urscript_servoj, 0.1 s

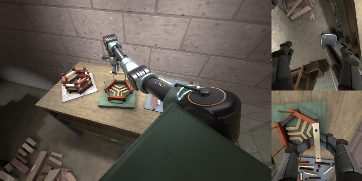R joints 59 16 45 8 -104 38, 658 -391 1034, 0 0 -100, 65 -76 0, 9, tips 0 -13 145, 12 13 146, -12 13 146. L joints 6 146 117 -36 74 -75, 380 353 1322, 0 0 -100, 0 -100 0, 126, tips 0 75 145, 12 -74 147, -12 -74 147. Torso joints 807. Base. Head -45 50. Camera 109 -54 1564, 45 -45 -77, -71 -71 0
servoj([1.0218, 0.2744, 0.7827, 0.1475, -1.8184, 0.6671]) # right
rq_move(236) # right
set_thumb([0.000, -0.013, 0.145]) # right
set_index([0.012, 0.013, 0.146]) # right
set_middle([-0.012, 0.013, 0.146]) # right
servoj([0.1021, 2.5439, 2.0402, -0.6221, 1.2848, -1.3026]) # left
rq_move(0) # left
set_thumb([0.000, 0.075, 0.145]) # left
set_index([0.012, -0.074, 0.147]) # left
set_middle([-0.012, -0.074, 0.147]) # left
set_torso([0.807])
set_base([0.000, 0.000, 0.0000])
set_head([-0.7841, 0.8741])

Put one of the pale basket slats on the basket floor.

servoj([1.0202, 0.2735, 0.7748, 0.1471, -1.8095, 0.6664]) # right
rq_move(255) # right
set_thumb([0.000, 0.010, 0.133]) # right
set_index([0.012, -0.005, 0.137]) # right
set_middle([-0.012, -0.007, 0.137]) # right
set_base([0.000, 0.000, 0.0002])
set_head([-0.7818, 0.8732])
